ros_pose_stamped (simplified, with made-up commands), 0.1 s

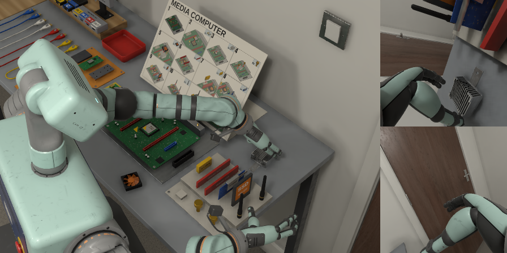R 440 -177 257, 72 60 -34, 67 -74 11, 81, tips 13 -10 103, 18 89 104, 3 90 105. L 659 141 52, 50 19 -85, -35 94 1, 68, tips 12 1 105, 18 -79 106, 4 -80 106. Base. Camera -85 -733 1306, 34 61 -72, 88 -48 1
right_pose: {position: {x: 0.4396, y: -0.1774, z: 0.2570}, orientation: {x: -0.752, y: -0.326, z: -0.549, w: 0.162}}
right_gripper: {position: 0.0806}
right_thumb: {thumb_x: 0.0126, thumb_y: -0.0103, thumb_z: 0.1033}
right_index: {index_x: 0.0178, index_y: 0.0890, index_z: 0.1043}
right_middle: {middle_x: 0.0034, middle_y: 0.0896, middle_z: 0.1053}
left_pose: {position: {x: 0.6585, y: 0.1409, z: 0.0519}, orientation: {x: -0.172, y: 0.945, z: 0.053, w: 0.271}}
left_gripper: {position: 0.0679}
left_thumb: {thumb_x: 0.0123, thumb_y: 0.0011, thumb_z: 0.1046}
left_index: {index_x: 0.0177, index_y: -0.0790, index_z: 0.1057}
left_middle: {middle_x: 0.0036, middle_y: -0.0797, middle_z: 0.1055}
base: {forward: 0.0000, left: 0.0000, turn_left: 0.000}

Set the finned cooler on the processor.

right_pose: {position: {x: 0.4396, y: -0.1775, z: 0.2567}, orientation: {x: -0.752, y: -0.326, z: -0.549, w: 0.162}}
left_pose: {position: {x: 0.6578, y: 0.1421, z: 0.0517}, orientation: {x: -0.172, y: 0.945, z: 0.053, w: 0.271}}
left_thumb: {thumb_x: 0.0124, thumb_y: 0.0007, thumb_z: 0.1046}
left_index: {index_x: 0.0176, index_y: -0.0792, index_z: 0.1056}
left_middle: {middle_x: 0.0036, middle_y: -0.0794, middle_z: 0.1055}
